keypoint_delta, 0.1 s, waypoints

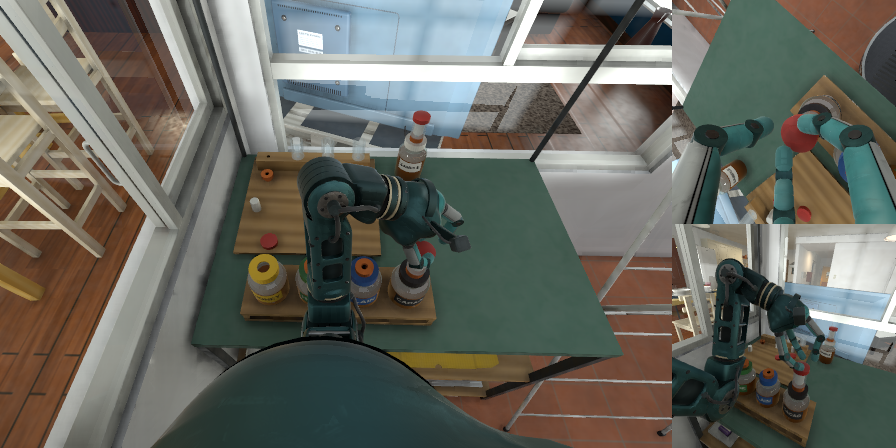R 161 469 289, 49 87 7, -86 49 -13, 30, tips 0 -21 152, 21 12 154, -21 12 154. Base. Head -8 55. Camera 729, 0 82 57, 100 0 0

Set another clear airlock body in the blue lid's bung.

R501496501505497502492503499t500492500i504502498m496502498 B500500500 E501500
